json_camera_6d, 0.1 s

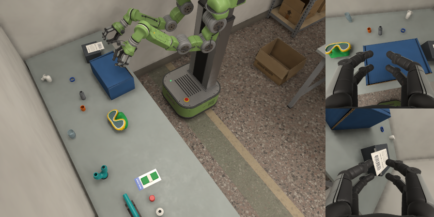R -392 -482 1808, -76 64 12, -51 -46 -72, 26, tips 18 -21 146, 18 21 146, -18 21 146, -18 -21 146. L -265 -275 1533, -62 62 48, -39 -78 50, 28, tips 18 22 147, 18 -22 147, -18 -22 147, -18 22 147. Base. Camera 1378, 1 -54 -84
{"right": {"position": [-0.392, -0.482, 1.808], "rotation": [0.406, 0.612, -0.679, -0.511, -0.464, -0.724], "gripper": 0.026, "thumb": [0.018, -0.021, 0.146], "index": [0.018, 0.021, 0.146], "middle": [-0.018, 0.021, 0.146], "ring": [-0.018, -0.021, 0.146]}, "left": {"position": [-0.265, -0.275, 1.533], "rotation": [-0.679, -0.124, -0.723, -0.387, -0.777, 0.497], "gripper": 0.028, "thumb": [0.018, 0.022, 0.147], "index": [0.018, -0.022, 0.147], "middle": [-0.018, -0.022, 0.147], "ring": [-0.018, 0.022, 0.147]}, "base": [0.000, 0.000, 0.000]}

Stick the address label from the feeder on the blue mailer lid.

{"right": {"position": [-0.397, -0.468, 1.825], "rotation": [0.480, 0.662, -0.576, -0.389, -0.427, -0.816], "gripper": 0.016, "thumb": [0.018, -0.018, 0.146], "index": [0.018, 0.016, 0.145], "middle": [-0.018, 0.017, 0.145], "ring": [-0.018, -0.017, 0.145]}, "left": {"position": [-0.265, -0.274, 1.533], "rotation": [-0.679, -0.124, -0.723, -0.387, -0.777, 0.497], "gripper": 0.028, "thumb": [0.018, 0.021, 0.146], "index": [0.018, -0.022, 0.146], "middle": [-0.018, -0.022, 0.147], "ring": [-0.018, 0.022, 0.147]}, "base": [0.000, 0.000, 0.000]}
